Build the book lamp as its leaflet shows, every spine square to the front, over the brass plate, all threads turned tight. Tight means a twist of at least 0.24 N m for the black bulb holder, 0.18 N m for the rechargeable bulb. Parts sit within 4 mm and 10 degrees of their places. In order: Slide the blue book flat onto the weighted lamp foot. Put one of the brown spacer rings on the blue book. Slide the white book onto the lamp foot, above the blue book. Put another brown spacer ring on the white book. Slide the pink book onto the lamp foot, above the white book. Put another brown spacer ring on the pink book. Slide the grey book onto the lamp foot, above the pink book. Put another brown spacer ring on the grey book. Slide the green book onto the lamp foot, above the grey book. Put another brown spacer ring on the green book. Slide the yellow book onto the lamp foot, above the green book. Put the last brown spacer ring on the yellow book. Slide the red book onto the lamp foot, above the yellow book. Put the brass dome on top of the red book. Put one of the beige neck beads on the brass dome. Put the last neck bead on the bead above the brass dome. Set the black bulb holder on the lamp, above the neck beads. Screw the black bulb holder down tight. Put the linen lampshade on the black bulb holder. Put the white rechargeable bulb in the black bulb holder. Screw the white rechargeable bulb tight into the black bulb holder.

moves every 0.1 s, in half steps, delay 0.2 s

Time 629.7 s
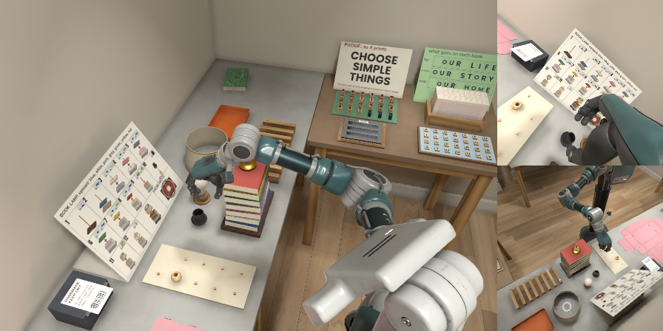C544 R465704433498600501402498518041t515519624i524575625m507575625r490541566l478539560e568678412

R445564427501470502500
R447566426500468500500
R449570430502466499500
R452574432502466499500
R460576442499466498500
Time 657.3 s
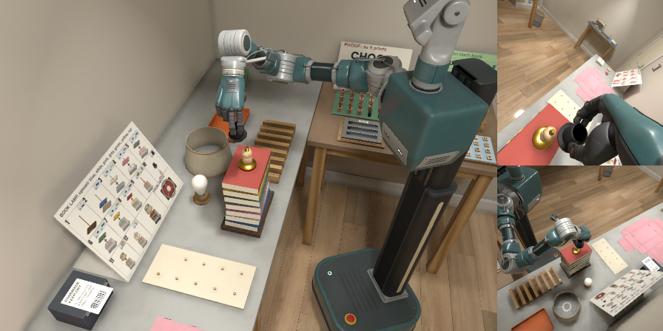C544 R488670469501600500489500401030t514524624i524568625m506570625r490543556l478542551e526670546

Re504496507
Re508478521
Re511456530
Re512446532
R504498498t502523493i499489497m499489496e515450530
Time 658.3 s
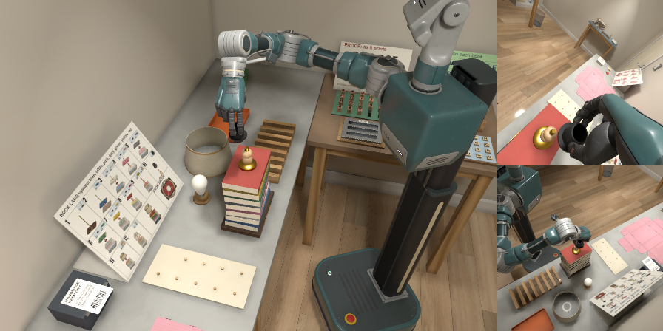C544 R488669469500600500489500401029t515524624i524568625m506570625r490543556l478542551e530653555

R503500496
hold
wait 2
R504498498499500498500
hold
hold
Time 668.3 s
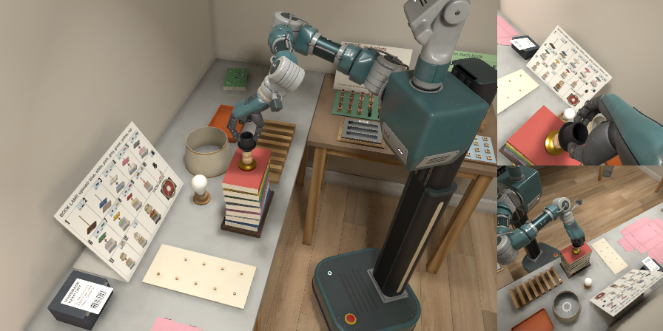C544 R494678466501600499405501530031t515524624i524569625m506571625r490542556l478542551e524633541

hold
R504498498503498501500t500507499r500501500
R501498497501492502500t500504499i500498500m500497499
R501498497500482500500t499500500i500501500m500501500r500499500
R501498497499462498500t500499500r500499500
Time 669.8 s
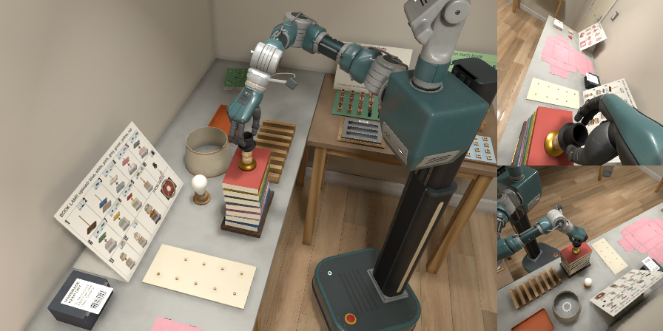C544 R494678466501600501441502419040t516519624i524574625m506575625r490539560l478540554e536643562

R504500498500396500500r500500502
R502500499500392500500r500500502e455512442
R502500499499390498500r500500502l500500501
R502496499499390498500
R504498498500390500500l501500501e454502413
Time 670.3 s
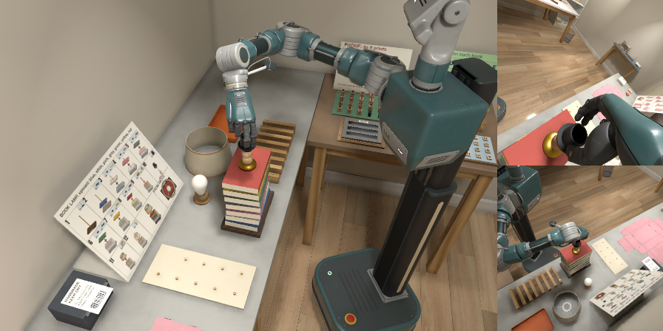C544 R494678467500600500537500407041t515519624i524575625m506575625r490540565l478540558e526648550

R504500500500414500500
R504498500502456499500
Rl500499501
hold
R502500499
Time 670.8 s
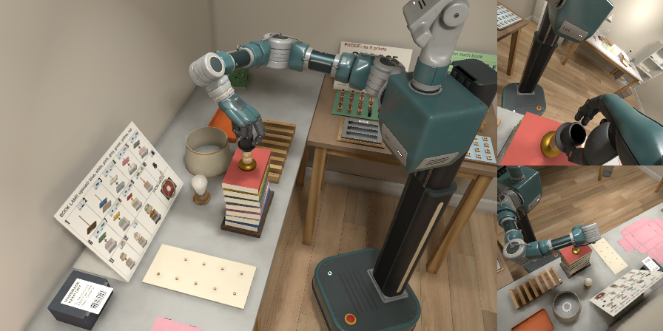C544 R494678466501600500588499452041t515519624i524575625m506575625r490540566l479540559e519648536

R502500499t500505500i500496500m500495500
R503500501500502500500
R504500503500506500500i500496500m500495500
R505500502500508500500t500501500i499500500m500499500
R504500500501512502500t500505499i500499500m500498499r500501499l500501499
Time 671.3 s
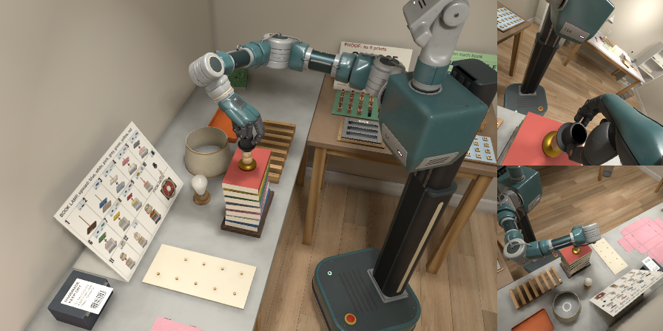C544 R494678467501600500587499452035t515521624i524572625m506571625r490540566l479539559e519648536

R504500498501516502500t501510498i500497499m500496498r500500497l501500497
R504500498500526500500l501500497
R505500497500542500500t502510499i500496500m500495499r500500497l501500497
R505498497500566500500t503510498i499497500r500500497e526500552
R505500497501590502500r500500497l500500498
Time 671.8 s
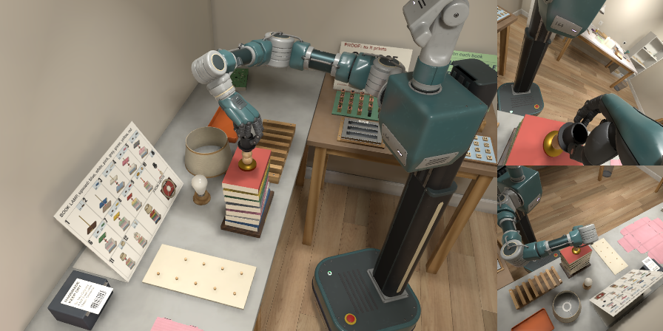C544 R494678467501600500578499437031t514523624i524569625m506570625r490540563l479539557e522649542

R505500497501606502500r500500497l500500498e550494578
R505500497500610500500r500500497l500501498
R504500496500608500500e551480562
R504500496500606500500r500501498l500501498
R504500496501602502500
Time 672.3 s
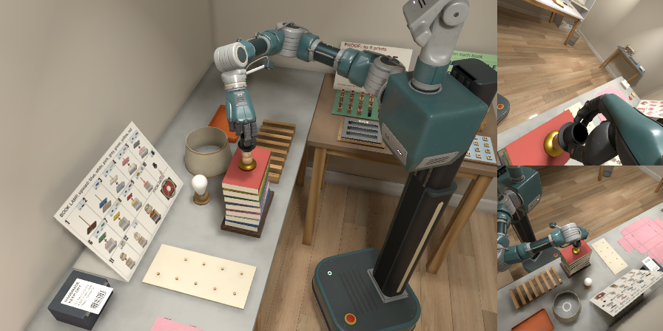C544 R494678467501600501514501401031t514523624i523569625m506570625r491540559l479540553e531648556

R504500496501598502500
R504500496501598502500r499501499l500501499
R503500496500602500500
R503500496502604499500e473464460
R503500496503608501500t504509498m500494498r500502499
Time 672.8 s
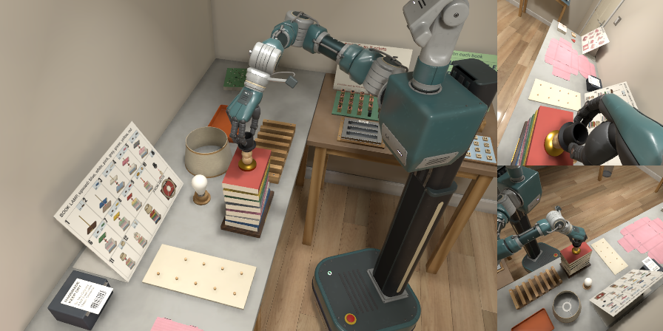C544 R494678467501600500424501434031t514524624i523570625m506571625r490541557l478541551e536640561

R503500496503610501500
R501500497503612501500e452462410
R503500496504608500500e464442406
R503498496504572500500
R504498498503530501500
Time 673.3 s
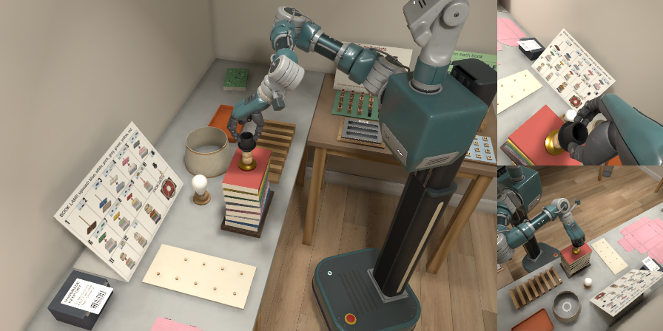C544 R494678467501600499403501525031t515524624i523570625m506570625r490543556l478542551e526629541

hold
hold
R501498497502492499500t502507499m500495499
R500498496502482499500t500503500i500499500m500498500
R500498496500462500500t499500500i500501500m500501500e514506533
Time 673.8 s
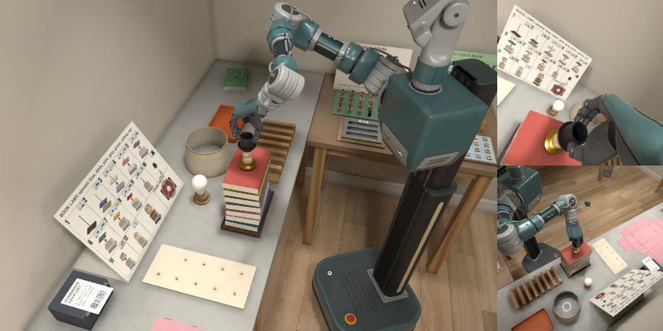C544 R494678467501600500411501545031t516524624i523570625m506570625r490543556l478542551e525627538

R503500496498442501500t499499500i500502500m500502500
R504500498498420501500t500499500i500503500m500502500
R504500500499404498500t500498500i500503500m500502500e541536582
R504498500500396500500t500498500m500502500
R504498498498396501500
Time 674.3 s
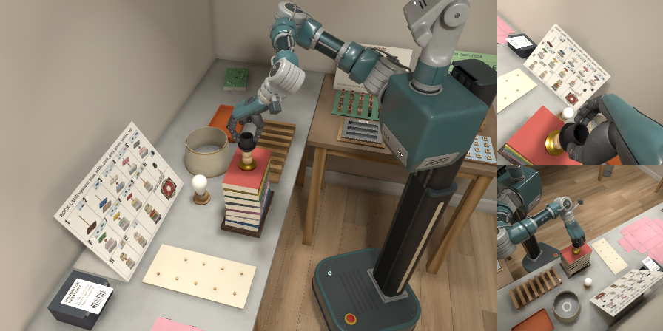C544 R494678466501600500400501498036t516522624i523572625m506573625r490543556l478542551e531632552

R504500498498400501500t499498500i500501500r500499502l500499501
R504498498497402499500r500498506l501498505
R504498498497404499500r500498506e509528518
R502498499496406500500m501501500r500499503l500499503
R502500499497404499500r500500502l500500502
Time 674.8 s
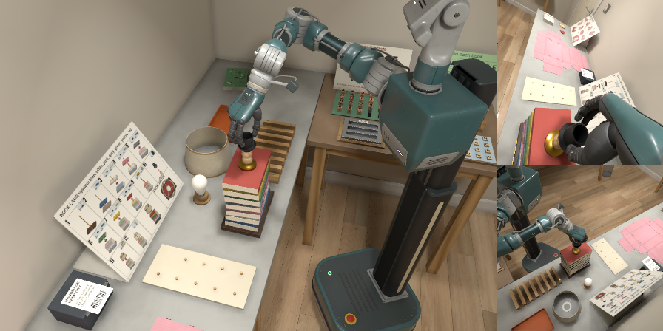C544 R494678466501600501434502425040t515519624i523574625m506574625r490542558l478540553e537640562

R504500498497398499500r500500502
R503498496498396501500l500500502e458518452
R502498499498396501500r500500502
R502498499500396500500r500500502l500500502e450504427
R504500500500394500500r500500502
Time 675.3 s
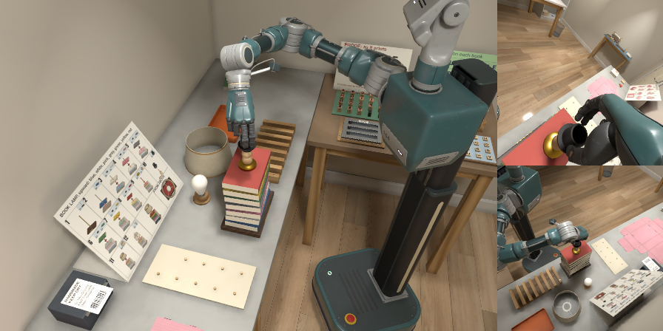C544 R494678466500600500525500403041t515519624i523575625m507575625r490541563l478539557e529646553

R504500498500394500500l501500501
R503500501500396500500e461498414
R502498499502422499500
R504498500503462501500
R503498501503490501500
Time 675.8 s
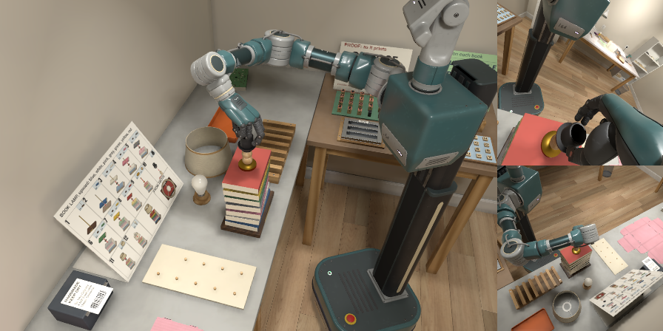C544 R494678466501600499592499461041t515519624i523575625m507575625r490541566l479539559e518646533

R504500503
hold
R503500496
Rt500503500i500497500m500496500
R503500501500502500500t500505500i500495500m500495500
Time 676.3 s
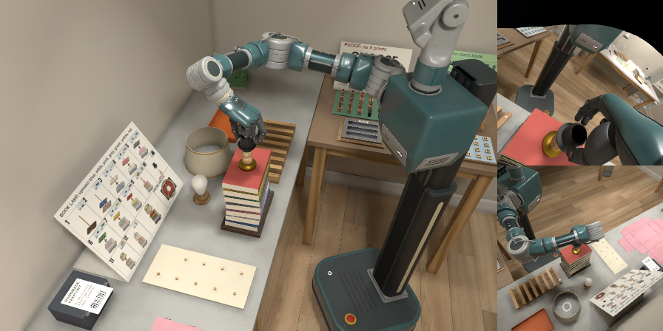C544 R494678467501600500595499470041t515519624i523575625m507575625r490541566l479539559e518646532

R502500504500504500500m500495500
R504500503500506500500t500501500i500501500m500499500
R504500498501510502500t501505499i500499500m500498499r500500499l500500499
R504500498500514500500t501509498i500497499m500496498r500500497l500500497
R504498498500522500500
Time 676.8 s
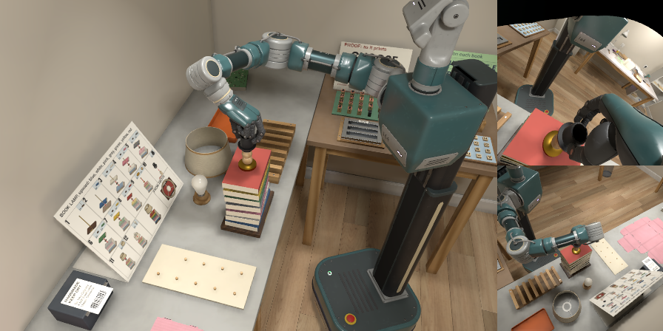C544 R494678467501600500595499467034t515522624i523571625m507571626r490541566l479539559e518646533

R504498498500536500500t501510498i500496499m499495498r500500497l501500497
R505498497501554502500m499494499r500500497
R505498497501576502500l501501498e529498562
R505498497500594500500m500495499r500500497l500500498
R505498497500602500500e550492580
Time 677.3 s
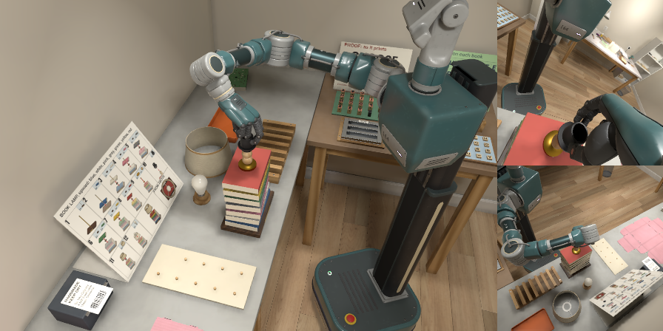C544 R494678467500600500578500438031t514523624i524569625m506570625r490541561l479540555e522647543

R505498497500602500500t503510499m500496499r500501497l500500498
R504498496500602500500
R504500496500602500500
R504500496501600502500t504510498r499501499l500501499e537478537
R504500496501596502500
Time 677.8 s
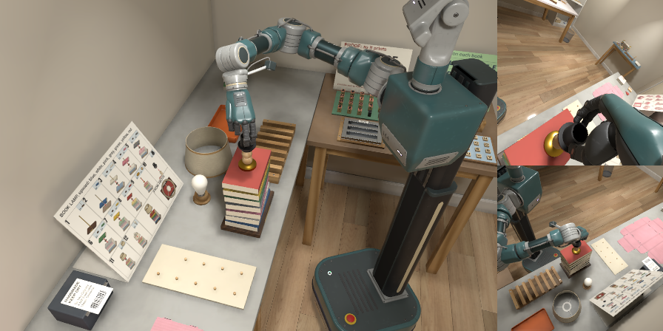C544 R494678467501600500499500400031t513523624i524569625m506570625r491541557l479540552e534644560

R504500496501594502500
R504500496500594500500t505509498i499497500r500501499l500501499
R504500496501598502500e489466479
R503500496503600501500
R503500496503602501500
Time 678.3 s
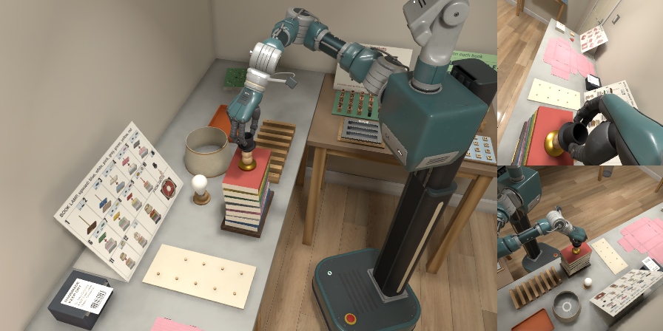C544 R494678467502600499424501435031t514524624i524569625m506570625r490543556l478541551e537637561

R503500496503604501500e459458427
R503500496503604501500
R503500496504604500500e460458408
R503500496504604498500e473442402
R503500496504602498500e493416398
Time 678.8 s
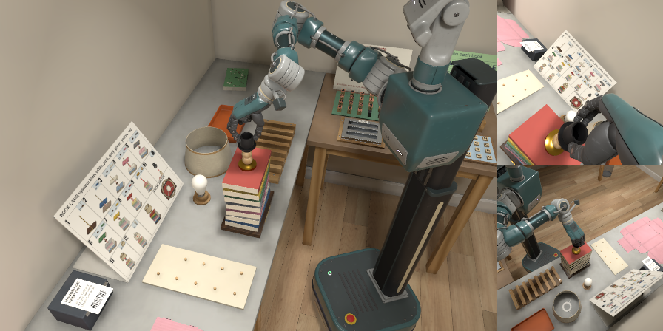C544 R494678467501600499402501521031t515524624i524570625m506571625r490543556l478542551e527627542

R503500496504574500500e506428423
R504498498504536500500
R502500499502510499500t503507499i499495499m500493498
R502500499
Rt502507499m500495499
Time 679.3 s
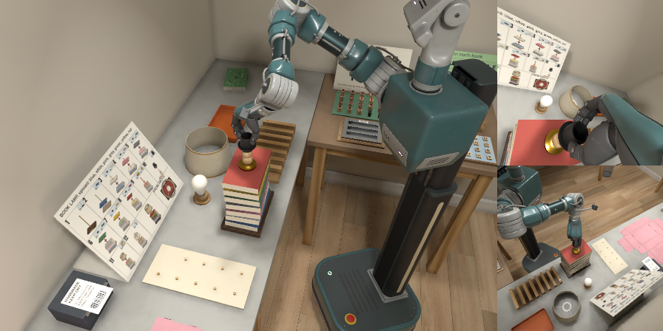C544 R494678467501600500432500574031t516525624i524570626m506571625r490543556l478542551e527614528

R503500496500494500500t501504500i500498500m500498500
R503500496500486500500t500501500i500501500m500501500
R503498496500468500500t500499500i500502500m500501500
R501500497500448500500t500498500i500502500m500502500
R502500499498424501500t500497500i500502500m500502500e522514570
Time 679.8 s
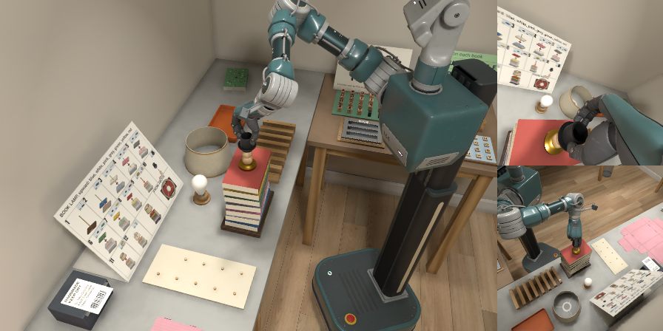C544 R494678467501600500427501569033t516523625i524571626m506572626r490543556l478542551e527614530

R504500500498404501500t500497500i500503500m500503500
R506498499498394501500m500502500
R504498498498392501500i500502500r500498502l500499501e538552597
R503498496498394501500t500499500r500497504l501498505
R503498496498396501500r500499506l500499504
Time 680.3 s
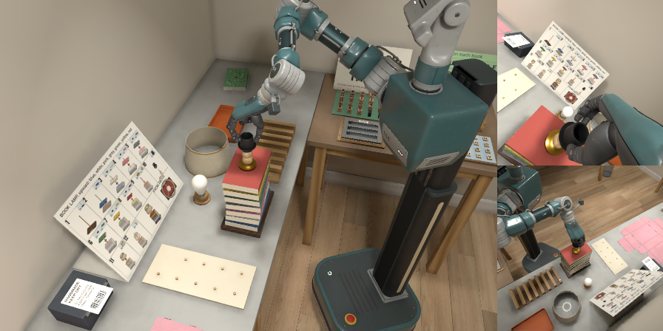C544 R494678466501600500400501498040t516520624i524575626m506575626r490543556l478542551e534622551

R504498498498400501500r500500504l500499502
R504498498497404499500t500499500r500500502l500499504e517538534
R502498499497408499500r500500502l501499504
R501498497497408499500r500500502l501500504e483558502
R502500499497406499500r500500502
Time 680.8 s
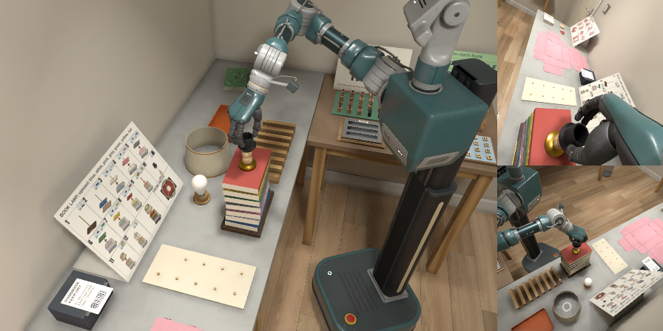C544 R494678466501600501440501420041t515519624i524575626m506575626r490540562l478539557e539633562

R503502501497400499500r500500502
R502498499498394501500t499500500r500500502
R504498498500390500500
R504498498500390500500
R504500498499390498500e449504416
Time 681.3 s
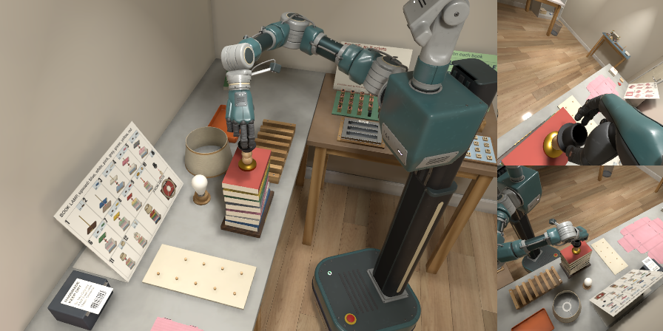C544 R494678467500600500524500403042t515518624i524575626m506575626r490540566l479539560e529643553

R502500499499392498500
R502498499500424500500e468490433
R504498498502466499500
hold
hold
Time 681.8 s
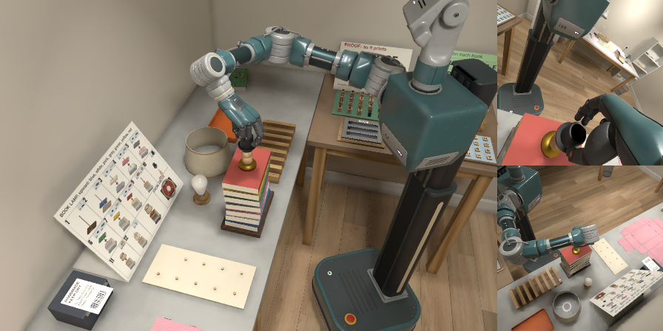C544 R494678466501600499588498452042t515518624i524575626m506575626r490540566l479539560e520643537

hold
hold
R503500501501502502500t500505500i500495500m501495500
R503500505501504502500m501494500
R504500504500508500500t500505500i500495500
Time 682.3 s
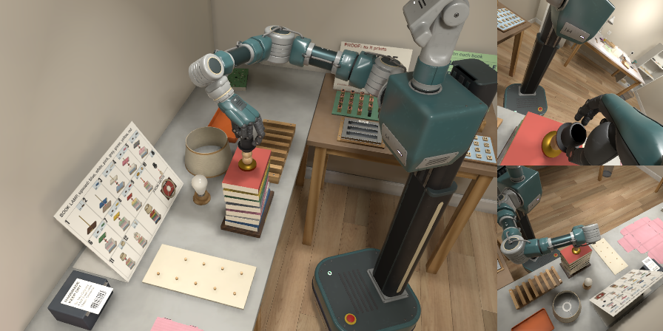C544 R494678466501600500588499452041t515519624i524575626m506575626r490540566l479539560e520643537

R504500500500510500500t501503499i500499499m500499499
R504500498500514500500t502507498i500498499m499498498r500500498l500500498
R504498498500520500500t502508498m499497498r500500497
R504498498500534500500t502508499i499497500m500496499r500500497l501500497
R505498497501552502500t502506500m500497500r500500497
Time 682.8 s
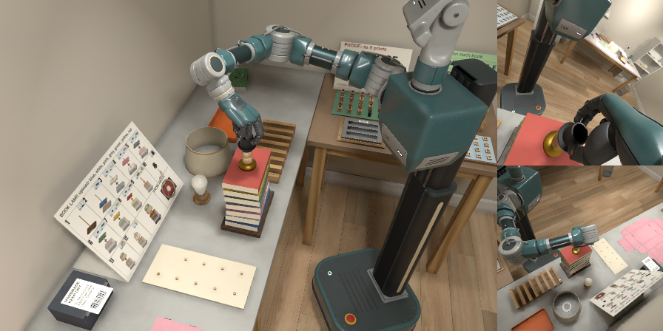C544 R494678467501600500583499445033t514523624i524570625m506571625r490540565l479539559e521643540

R505498497501574502500t502507499m500496499r500500497l501500498e535494561
R505500497500594500500t502507499m500497500r500500497l500500498
R504500496500602500500t502508498m500497499r500500497l500500498
R503500496500604500500t502509498l500500498e549488561
R503500496500602500500i500497499m500496498r500501497l500501498
